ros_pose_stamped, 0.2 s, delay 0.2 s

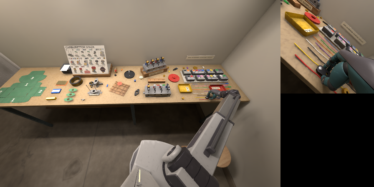R 764 -299 865, 0 1 -100, 90 45 1, 19, tips 15 29 122, 24 63 123, 6 64 123, -9 30 72, -17 31 63. Base. Camera 21 195 1678, 54 20 -82, 34 -94 0
pose: {position: {x: 0.7635, y: -0.2987, z: 0.8646}, orientation: {x: -0.526, y: -0.850, z: -0.005, w: 0.002}}
gripper: {position: 0.0194}
thumb: {thumb_x: 0.0146, thumb_y: 0.0291, thumb_z: 0.1216}
index: {index_x: 0.0239, index_y: 0.0634, index_z: 0.1228}
middle: {middle_x: 0.0058, middle_y: 0.0636, middle_z: 0.1227}
ring: {ring_x: -0.0087, ring_y: 0.0301, ring_z: 0.0721}
little: {little_x: -0.0167, little_y: 0.0306, little_z: 0.0625}
base: {forward: 0.0000, left: 0.0000, turn_left: 0.000}

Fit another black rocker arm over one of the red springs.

pose: {position: {x: 0.7639, y: -0.2972, z: 0.8947}, orientation: {x: -0.508, y: -0.862, z: -0.005, w: 0.002}}
gripper: {position: 0.0042}
thumb: {thumb_x: 0.0165, thumb_y: 0.0463, thumb_z: 0.1162}
index: {index_x: 0.0229, index_y: 0.0563, index_z: 0.1211}
middle: {middle_x: 0.0055, middle_y: 0.0568, middle_z: 0.1203}
ring: {ring_x: -0.0086, ring_y: 0.0289, ring_z: 0.0660}
little: {little_x: -0.0161, little_y: 0.0303, little_z: 0.0589}
base: {forward: 0.0000, left: -0.0001, turn_left: 0.000}
